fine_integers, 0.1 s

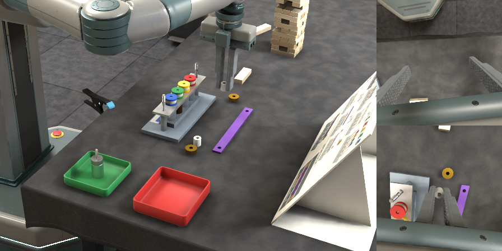R 646 -132 65, -1 0 -100, 100 -10 -1, 17. L 455 147 151, 0 0 -100, 0 100 0, 128. Camera 1017 -1491 843, -27 79 -54, 94 34 2
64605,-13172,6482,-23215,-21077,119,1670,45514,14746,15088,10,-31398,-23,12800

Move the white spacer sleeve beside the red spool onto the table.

65980,-13271,2715,-23249,-21138,-2,0,45505,14754,15082,10,-31403,-20,12800
